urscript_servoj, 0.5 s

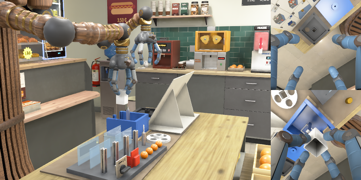R joints 34 77 -92 108 77 -92 -87, 618 -61 231, -1 -1 -100, -95 31 1, 41, tips 0 -31 180, 38 0 179, 0 30 180, -38 0 179. L joints 51 68 -66 101 71 -116 117, 692 326 342, 0 0 -100, -24 -97 0, 109, tips 0 65 179, 64 0 179, 0 -64 179, -64 0 179. Torso joints 515. Base. Camera 890 -1460 493, -14 97 -18, 99 14 -1
servoj([0.5860, 1.3440, -1.6070, 1.8866, 1.3498, -1.6139, -1.5253]) # right
rq_move(201) # right
set_thumb([0.000, -0.031, 0.180]) # right
set_index([0.038, 0.000, 0.179]) # right
set_middle([0.000, 0.030, 0.180]) # right
set_ring([-0.038, 0.000, 0.179]) # right
servoj([0.8904, 1.1859, -1.1604, 1.7672, 1.2342, -2.0170, 2.0413]) # left
rq_move(112) # left
set_thumb([0.000, 0.065, 0.179]) # left
set_index([0.064, 0.000, 0.179]) # left
set_middle([0.000, -0.064, 0.179]) # left
set_ring([-0.064, 0.000, 0.179]) # left
set_torso([0.515])
set_base([0.000, 0.000, 0.0000])

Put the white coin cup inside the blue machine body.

servoj([0.4684, 1.2932, -1.6304, 1.7471, 1.2869, -1.5584, -1.5785]) # right
rq_move(220) # right
set_thumb([0.000, -0.023, 0.176]) # right
set_middle([0.000, 0.019, 0.175]) # right
servoj([0.8900, 1.1856, -1.1599, 1.7692, 1.2350, -2.0175, 2.0433]) # left
rq_move(111) # left
set_index([0.064, 0.000, 0.178]) # left
set_middle([0.000, -0.064, 0.178]) # left
set_ring([-0.064, 0.000, 0.178]) # left
set_base([0.000, 0.000, -0.0002])
